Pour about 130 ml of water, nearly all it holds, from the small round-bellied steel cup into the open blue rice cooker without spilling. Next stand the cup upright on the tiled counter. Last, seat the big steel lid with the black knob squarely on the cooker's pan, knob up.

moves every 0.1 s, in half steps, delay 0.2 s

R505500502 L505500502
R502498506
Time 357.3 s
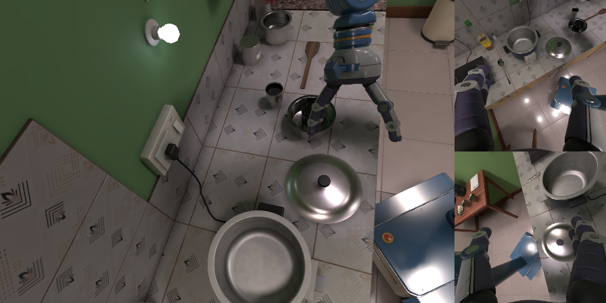C559 R534613318499574433419539544126t500425646i512574647m488574647e614556389 L569584215448573544573511567126t500575645i512426647m488426647e678548226

R494498502496504501500
R482500498493510505500
R469504497488516507500
R454506498485522510500
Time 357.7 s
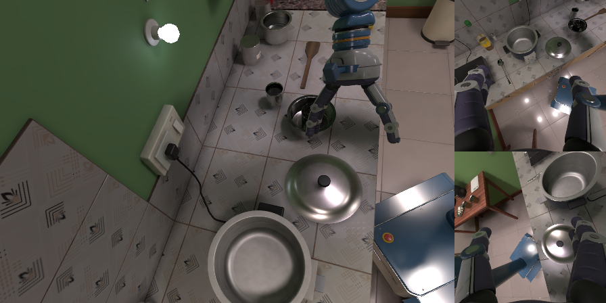C559 R533613318497573432420539545126t500425646i512574647m488574647e614556389 L570584215448573544573511567126t500575645i512426647m488426647e678548226

R439508502481528512500
R427508511479536512500
R414514522478544515500
R408520539480552514500
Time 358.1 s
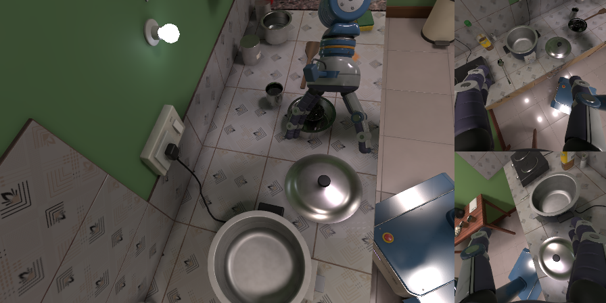C559 R520614317479563425425539554126t500425646i512574647m488574647e611559392 L569584215448573544573511567126t500575645i512426647m488426647e678548226

R403530560481560512500
R407540582485564510500
R417550609488570507500
R426562633491578504500
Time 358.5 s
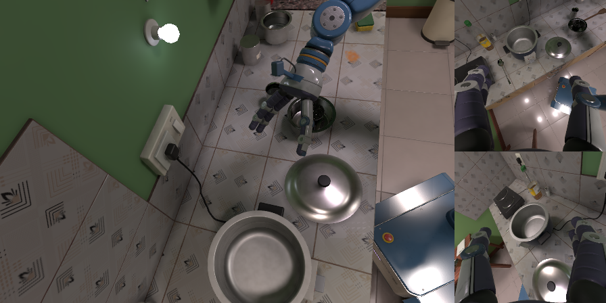C559 R498620325446549432447543573126t500425646i512574647m488574647e606565397 L569584215448573544573511567126t500575645i512426647m488426647e678548226

R449576646502578495500
R474592657510576486500
R501598665511576479500
R523602662515574477500
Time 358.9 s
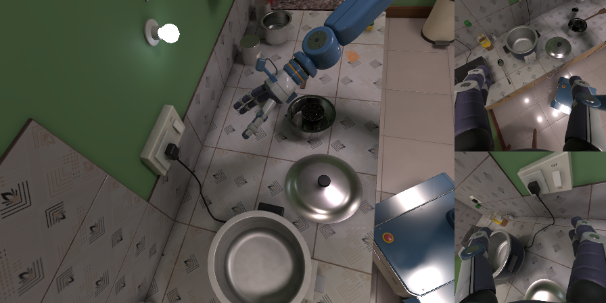C559 R481637352418547468492545589126t500425646i512574647m488574647e601575404 L569584215448573544573511567126t500575645i512426647m488426647e678548226

R548602653518568474500
R569598641518564469500
R584588624520556469500
R590574607520548469500
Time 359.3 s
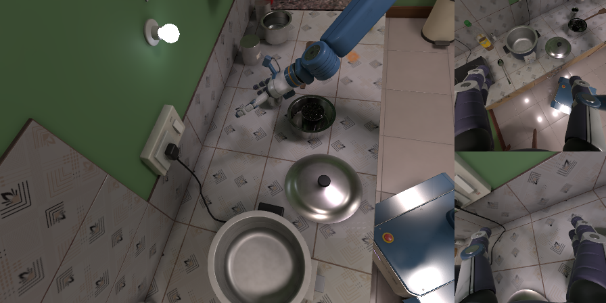C559 R486660384424563515544533584126t500425646i512574647m488574647e599585411 L569584215448573544573511567126t500575645i512426647m488426647e678548226

R589560592518542469500
R582546576515534473500
R571532557513526478500
R554520541509518484500
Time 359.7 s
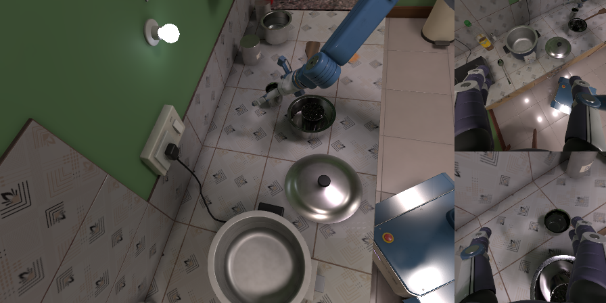C559 R503676404448573545573511567126t500425646i512574647m488574647e598592415 L569584215448573544573511567126t500575645i512426647m488426647e678548226

R536506527505510490500
R522500517502506495500
R516496513
hold
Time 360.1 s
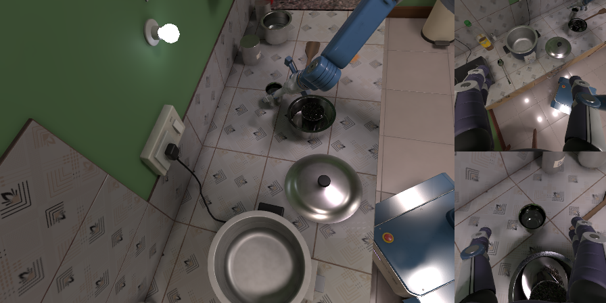C559 R511681410460575553580500560126t500425646i512574647m488574647e598595416 L569584215448573544573511567126t500575645i512426647m488426647e678548226

hold
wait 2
R513494512
hold
R513494512
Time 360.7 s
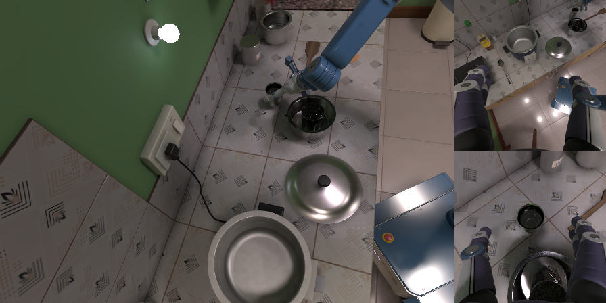C559 R511681410461574554581500559126t500425646i512574647m488574647e598594416 L569584215448573544573511567126t500575645i512426647m488426647e678548226

hold
hold
R511504513t500506500i500493500m500493500
R508512516t500512500i500488500m500488500
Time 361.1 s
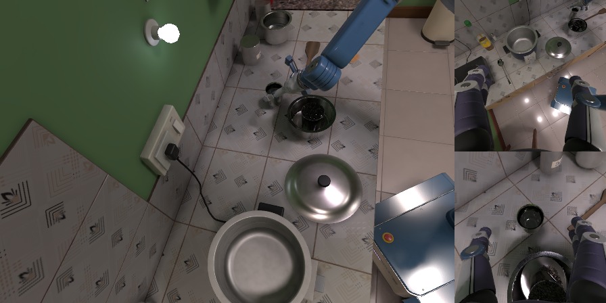C559 R511680410461574554581500559126t500425646i512574647m488574647e598595416 L569584215448573544573511567126t500575645i512426647m488426647e678548226

R505520519t500511500i500489500m500489500
R504524522t500509499i500490499m500490499
R502528523t500507500i500489500m500489500
R502528523t500506500i500489500m500489500
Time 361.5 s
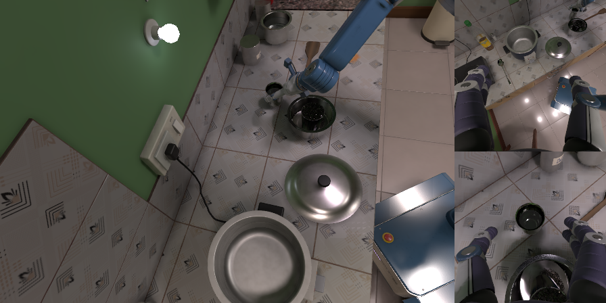C559 R510684412461574554581500559107t500437646i512561647m488561647e597595415 L569584215448573544573511567126t500575645i512426647m488426647e678548226

R502528523t500506500i500490500m500490500
R502528521t500507500i500496500m500496500
R502526521t500507500i500496500m500496500
R502522521t500500501
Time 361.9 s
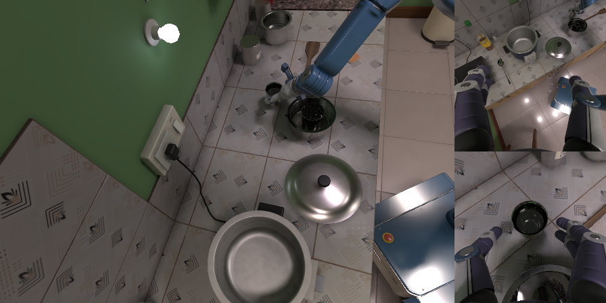C559 R508692415461574554581499559087t500445646i512549647m488549647e593596412 L569584215448573544573511567126t500575645i512426647m488426647e678548226

R502520521t500507501i500489500m500489500
R501518519t500503500i500499500m500499500
R503514518t500502499i500501500m500501500
R504510516t500501499i500504500m500504500
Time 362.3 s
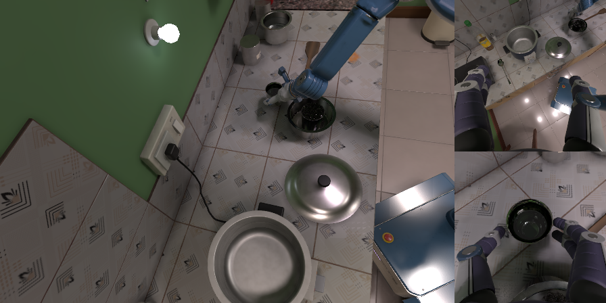C559 R506698417461574554581499559074t500451647i512542647m488542647e589598409 L569584215448573544573511567126t500575645i512426647m488426647e678548226

R505506513
R507502512
hold
hold
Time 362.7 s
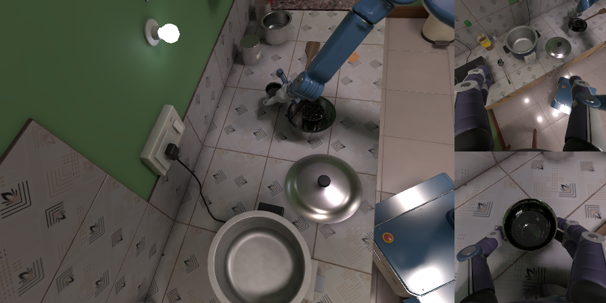C559 R505701419461574554581500559076t500453646i512546647m488545647e586599406 L569584215448573544573511567126t500575645i512426647m488426647e678548226

hold
Rt500505500i500495500m500495500
hold
Rt500505500
Rt500505500i500495500m500495500
Rt500505500i500495500m500495500
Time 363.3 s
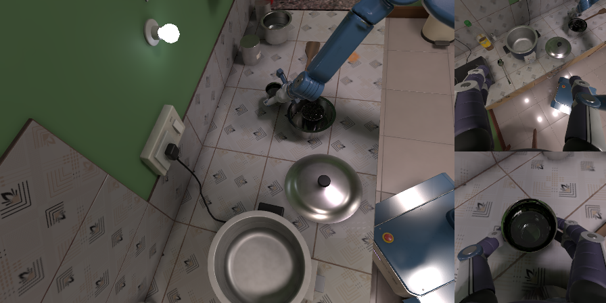C559 R505701419461575554581500559069t500456646i512543647m488543647e586599406 L569584215448573544573511567126t500575645i512426647m488426647e678548226

Rt500505500i500495500m500495500
Rt500505500i500495500m500495500
Rt500505500i500495500m500495500
Rt500500499i500495500m500500499
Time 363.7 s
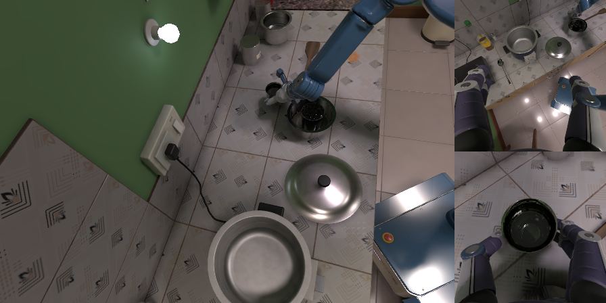C559 R505701419461575554581500559058t500462646i512537647m488537647e586599406 L569584215448573544573511567126t500575645i512426647m488426647e678548226

Rt500505499i500496499m500496499
Rt500517497i500489498m500487498
Rt500528492i500481495m500480496
R509488507t500530491i500478495m500478495
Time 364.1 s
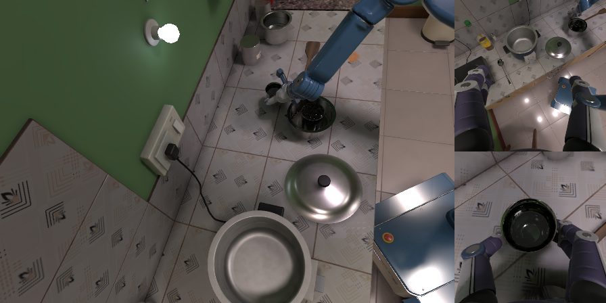C559 R505701419461575554581500559055t500462645i512534647m488536646e586599407 L569584215448573544573511567126t500575645i512426647m488426647e678548226

R509478507t500530490i500477494m500477494
R510462505500498500500t500529491
R511442500
R510422492502496499500
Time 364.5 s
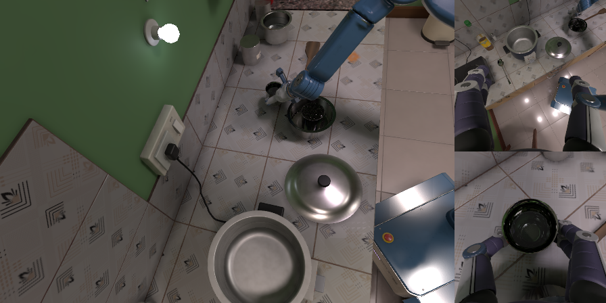C559 R505700419461575554581500559052t500465645i512534647m488535646e587599407 L569584215448573544573511567126t500575645i512426647m488426647e678548226

R507410480502492499500
R506408466500486500500
R503410452500482500500
R501420440502480499500
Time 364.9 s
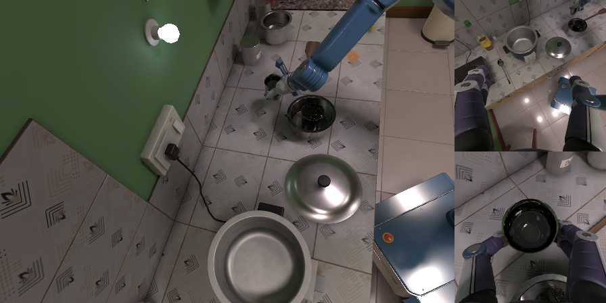C559 R504685415459574552578500562052t500465645i512534647m488535646e594595413 L569584215448573544573511567126t500575645i512426647m488426647e678548226

R498430426502478499500
R497444418500476500500
R494452410500476500500
R491458409499476498500
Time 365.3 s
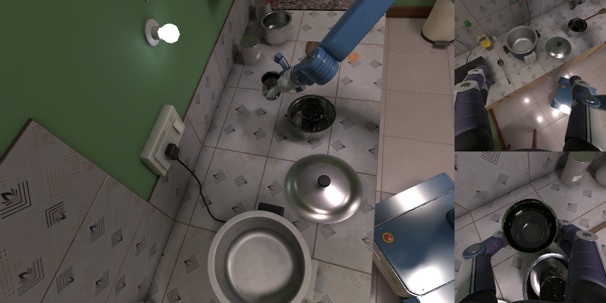C559 R502670403452574547569500572052t500465645i512534647m488535646e597585409 L569584215448573544573511567126t500575645i512426647m488426647e678548226

R492464405497474499500
R492468405498476501500
R491470403498476501500
R489472399498474501500
